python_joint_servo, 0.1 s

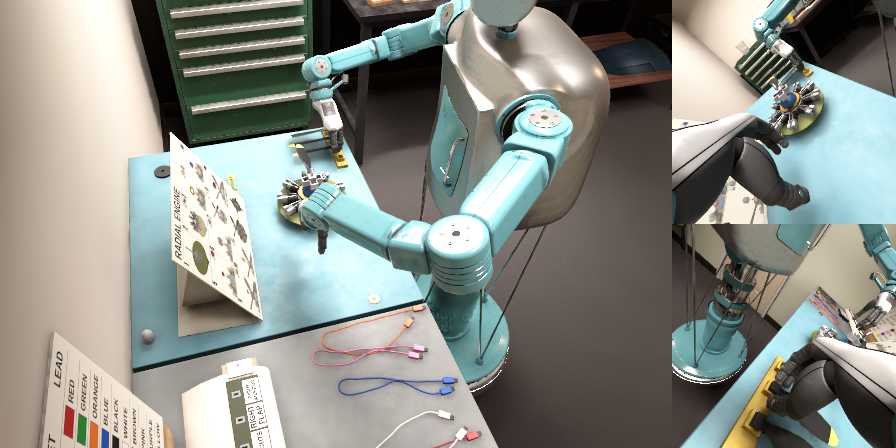R joints 29 54 -34 100 92 -82 -74, 368 -275 36, -5 -3 -100, -18 98 -2, 23, tips 15 28 124, 21 65 126, 4 66 125. L joints 89 52 -100 104 101 -42 -33, 458 160 113, 0 0 -100, -26 97 0, 63, tips 15 -8 125, 22 -86 126, 4 -85 125. Torso joints 335. Base. Camera 509 935 962, -9 -69 -72, -99 11 2
right.servo_j([0.502, 0.947, -0.594, 1.741, 1.608, -1.436, -1.298])
right.gripper.move(0.023)
right.move_thumb(0.015, 0.028, 0.124)
right.move_index(0.021, 0.065, 0.126)
right.move_middle(0.004, 0.066, 0.125)
left.servo_j([1.545, 0.915, -1.749, 1.812, 1.766, -0.737, -0.569])
left.gripper.move(0.063)
left.move_thumb(0.015, -0.008, 0.125)
left.move_index(0.022, -0.086, 0.126)
left.move_middle(0.004, -0.085, 0.125)
torso.move(0.335)
base.move(0.000, 0.000, 0.000)

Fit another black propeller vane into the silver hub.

right.gripper.move(0.012)
right.move_thumb(0.015, 0.033, 0.124)
right.move_index(0.021, 0.060, 0.126)
right.move_middle(0.004, 0.061, 0.125)
left.move_thumb(0.015, -0.007, 0.125)
